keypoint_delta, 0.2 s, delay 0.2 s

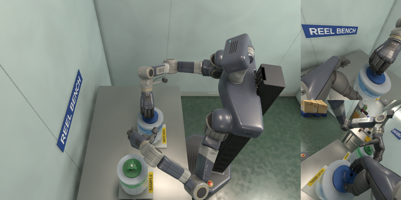R 1 1021 694, 0 100 0, 8 0 -100, 39, tips 15 18 124, 21 72 125, 4 71 125, -12 76 121, -27 68 109. L -38 998 544, 24 70 67, 94 0 -34, 96, tips 15 14 122, 21 -107 123, 4 -108 124, -12 -107 121, -28 -104 103. Base. Camera 1311, 0 79 61, 100 0 0

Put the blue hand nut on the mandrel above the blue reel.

R500507501502501484499501514t502522495i500487497m500493498r500498500l500501500 L500500500t500501500i500500500m500500500r500500500l500498499
